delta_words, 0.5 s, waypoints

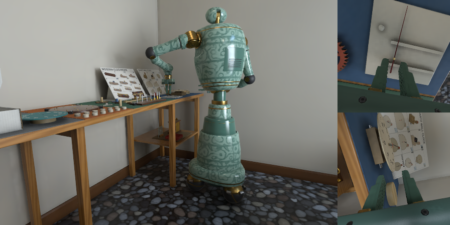R 303 108 2090, -95 6 29, -5 -100 3, 30. L -5 135 1903, 0 100 0, 88 0 -47, 20. Base. Camera 983, 0 17 99, 100 2 0

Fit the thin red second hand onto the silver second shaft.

R right 0 L right 1 down 22 away 3 tipaway 0 B500500500
